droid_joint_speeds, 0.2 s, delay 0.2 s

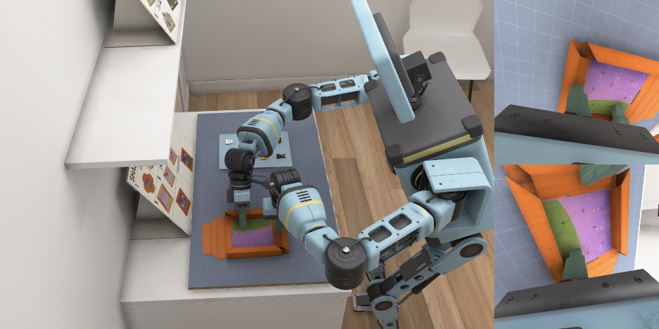R joints 111 1 -93 56 -74 61 -132, 588 107 27, -1 48 -88, -3 88 48, 0. L joints 113 37 -90 110 82 -88 -15, 479 145 41, 7 1 -100, 100 3 7, 0. Torso joints 406. Base. Camera 571 1129 1279, 0 -72 -70, -100 3 -2

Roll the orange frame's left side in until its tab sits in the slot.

[0.00, 0.00, 0.00, 0.00, 0.00, 0.00, 0.00, 1.00, 0.00, 0.00, 0.00, 0.00, 0.00, 0.00, 0.00, 1.00, 0.000, 0.000, 0.000, 0.00]
